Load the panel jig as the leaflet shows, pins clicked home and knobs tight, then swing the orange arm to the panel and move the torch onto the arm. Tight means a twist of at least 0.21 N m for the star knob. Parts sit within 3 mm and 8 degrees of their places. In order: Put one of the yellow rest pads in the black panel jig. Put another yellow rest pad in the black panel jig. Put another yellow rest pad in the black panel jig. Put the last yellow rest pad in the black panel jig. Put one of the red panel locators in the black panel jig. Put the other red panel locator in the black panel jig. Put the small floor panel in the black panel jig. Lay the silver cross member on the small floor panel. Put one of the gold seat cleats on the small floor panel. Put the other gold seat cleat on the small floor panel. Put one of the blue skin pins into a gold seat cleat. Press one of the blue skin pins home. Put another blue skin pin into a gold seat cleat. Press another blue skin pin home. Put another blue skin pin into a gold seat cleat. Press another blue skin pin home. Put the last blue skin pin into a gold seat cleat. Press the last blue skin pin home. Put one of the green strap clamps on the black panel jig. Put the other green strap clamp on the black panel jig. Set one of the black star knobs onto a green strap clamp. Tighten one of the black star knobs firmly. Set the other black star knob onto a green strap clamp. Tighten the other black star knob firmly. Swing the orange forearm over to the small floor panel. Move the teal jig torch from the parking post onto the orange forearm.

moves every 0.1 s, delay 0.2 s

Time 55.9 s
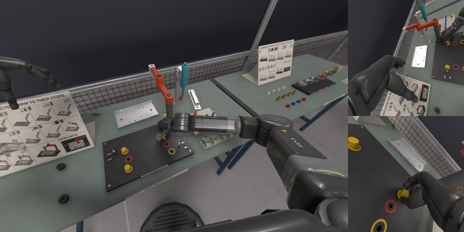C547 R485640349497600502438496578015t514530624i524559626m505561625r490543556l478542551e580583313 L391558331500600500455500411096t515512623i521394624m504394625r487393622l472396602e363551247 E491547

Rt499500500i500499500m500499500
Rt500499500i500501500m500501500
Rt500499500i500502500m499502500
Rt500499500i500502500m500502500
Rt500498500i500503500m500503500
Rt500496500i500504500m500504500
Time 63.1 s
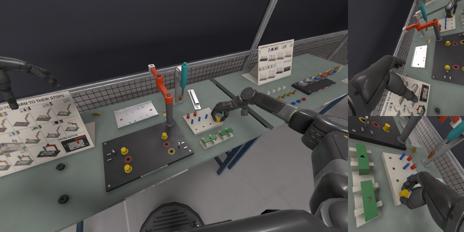C547 R565641377500600500407500536016t516529624i524560625m507560625r491540560l479540555e608571299 L391558331500600500455500411096t515512623i521394624m504394625r487393622l472396602e362551247 E491547

R500488499t501515496m499492497r499501498l500501498
R500480498
R493475494500501500500
R479475487500502500500t501516496r500501499l500501499e510485494
R466481480500503500500t502518494i498492497m500491496
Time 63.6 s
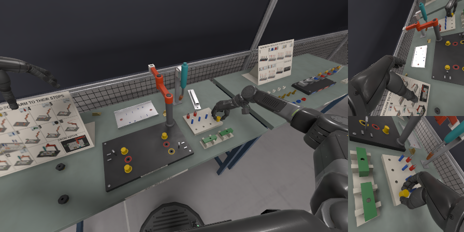C547 R565637376500600500407500536016t515529624i524560625m506560625r490541557l478541552e609570299 L391558331500600500455500411096t515512623i521394624m504394625r487393622l472396602e362551247 E491547

R458488475500504500500t502520493i498491497m499490495r500502499l500500499
R455493473500505500500t502521493
R454495472500505501500
R454494472500505501500i498490497
R454494472500504501500e494494508
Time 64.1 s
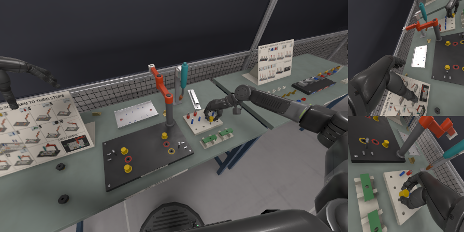C547 R548629367501600500409501541015t516530624i524560625m506560625r490542556l478542551e613565297 L391558331500600500455500411096t515512623i521394624m504394625r487393622l472396602e362551247 E491547

R453494472500504500500
R454494472500505500500
R453494471500506501500
R454494472500506501500
R454494472499505500500
